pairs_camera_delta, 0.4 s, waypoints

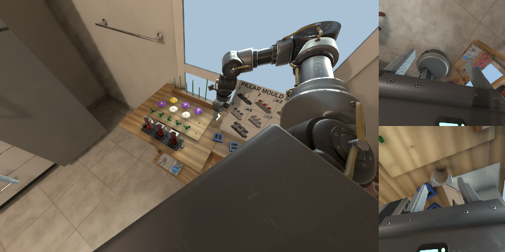R 166 -70 724, 0 59 80, 62 -63 47, 66. L -605 232 386, 0 59 81, 24 -78 57, 110. Base. Head -34 54. Camera 651, 0 -59 -81

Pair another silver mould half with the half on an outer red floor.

R: position x=+0 y=+19 z=+26 rotation rx=+0.4 ry=+0.1 rz=+0.5 | L: position x=+0 y=+0 z=+0
